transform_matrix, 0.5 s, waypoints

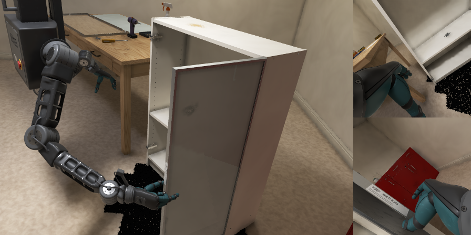R 228 -781 577, 100 0 -6, 0 -100 0, 42, tips 15 8 124, 15 86 125, 6 43 75, -10 40 66. L 345 49 643, 0 0 -100, -100 0 0, 96, tips 15 12 123, 21 -106 124, 4 -106 125, -13 -107 122. Base. Camera -274 -1396 1321, 56 68 -48, 80 -60 8
right matrix: 0.062 0.001 0.998 0.228 -0.004 -1.000 0.001 -0.781 0.998 -0.004 -0.062 0.577; gripper: 0.042; thumb: 0.015 0.008 0.124; index: 0.015 0.086 0.125; middle: 0.006 0.043 0.075; ring: -0.010 0.040 0.066
left matrix: 0.000 -1.000 0.000 0.345 -1.000 0.000 -0.001 0.049 0.001 0.000 -1.000 0.643; gripper: 0.096; thumb: 0.015 0.012 0.123; index: 0.021 -0.106 0.124; middle: 0.004 -0.106 0.125; ring: -0.013 -0.107 0.122
base: 0.000 0.000 0.000

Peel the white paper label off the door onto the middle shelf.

right matrix: 0.020 0.071 0.997 0.226 -0.006 -0.997 0.071 -0.831 1.000 -0.008 -0.019 0.578; gripper: 0.041; thumb: 0.015 0.007 0.124; middle: 0.006 0.044 0.075
left matrix: 0.000 -1.000 0.000 0.345 -1.000 0.000 0.000 0.049 0.000 0.000 -1.000 0.643
